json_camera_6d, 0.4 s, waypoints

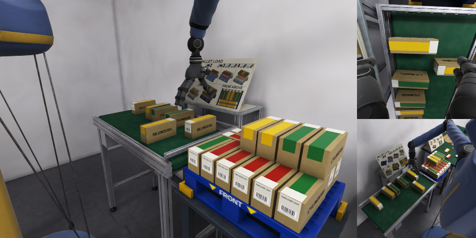R 86 -92 973, 3 96 29, -79 20 -58, 152, tips 0 -108 166, 15 106 168, -15 106 168. Base. Camera 372, -2 -96 -30
{"arm": {"position": [0.086, -0.092, 0.973], "rotation": [0.617, 0.215, -0.757, -0.787, 0.200, -0.584], "gripper": 0.152, "thumb": [0.000, -0.108, 0.166], "index": [0.015, 0.106, 0.168], "middle": [-0.015, 0.106, 0.168]}, "base": [0.000, 0.000, 0.000]}

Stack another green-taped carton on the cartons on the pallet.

{"arm": {"position": [0.006, -0.092, 1.114], "rotation": [0.611, 0.224, -0.759, -0.791, 0.203, -0.577], "gripper": 0.152, "thumb": [0.000, -0.108, 0.166], "index": [0.015, 0.106, 0.168], "middle": [-0.015, 0.106, 0.168]}, "base": [0.000, 0.000, 0.000]}
